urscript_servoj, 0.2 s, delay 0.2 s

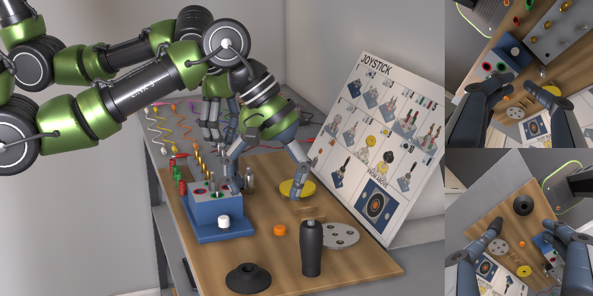R joints 4 4 110 -15 -81 -156, 519 -279 181, -7 4 -100, -86 50 7, 76, tips 0 -47 146, 12 46 147, -12 46 147. L joints -27 11 97 -28 -88 -117, 523 28 152, -4 -14 -99, 78 61 -12, 14, tips 0 16 146, 12 -16 146, -12 -15 147. Torso joints 776. Base. Camera 272 -1111 601, 20 91 -37, 97 -23 -6
servoj([0.0773, 0.0666, 1.9190, -0.2619, -1.4143, -2.7276]) # right
rq_move(100) # right
set_thumb([0.000, -0.047, 0.146]) # right
set_index([0.012, 0.046, 0.147]) # right
set_middle([-0.012, 0.046, 0.147]) # right
servoj([-0.4790, 0.1844, 1.6864, -0.4917, -1.5383, -2.0341]) # left
rq_move(226) # left
set_thumb([0.000, 0.016, 0.146]) # left
set_index([0.012, -0.016, 0.146]) # left
set_middle([-0.012, -0.015, 0.147]) # left
set_torso([0.776])
set_base([0.000, 0.000, 0.0000])

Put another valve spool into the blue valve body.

rq_move(99) # right
set_thumb([0.000, -0.048, 0.145]) # right
set_index([0.012, 0.047, 0.147]) # right
servoj([-0.2850, 0.1543, 1.5839, -0.4968, -1.3805, -1.9966]) # left
rq_move(227) # left
set_index([0.012, -0.015, 0.146]) # left
set_base([0.000, 0.000, 0.0001])
